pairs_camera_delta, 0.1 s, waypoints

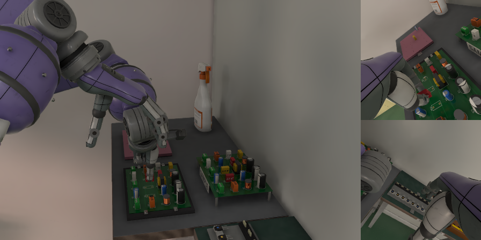R -93 32 632, 1 93 37, 99 -6 14, 96, tips 15 -12 123, 21 106 124, 4 106 125, -13 107 122. L -79 138 939, 0 91 41, 16 41 -90, 0, tips 15 -36 124, 16 -56 125, 6 -45 63, -10 -42 56. Base. Camera 546, -1 -93 -37

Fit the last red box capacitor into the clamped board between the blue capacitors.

R: position x=+0 y=+0 z=+1 | L: position x=+1 y=+29 z=+6 rotation rx=+0.0 ry=-0.9 rz=-0.4 grip=+1 thumb thumb_x=+2 thumb_y=-16 thumb_z=-5 index index_x=+3 index_y=+16 index_z=-6 middle middle_x=+0 middle_y=+0 middle_z=+0 ring ring_x=+0 ring_y=+0 ring_z=+0 | base forward=+0 left=+0 turn_left=+0.0
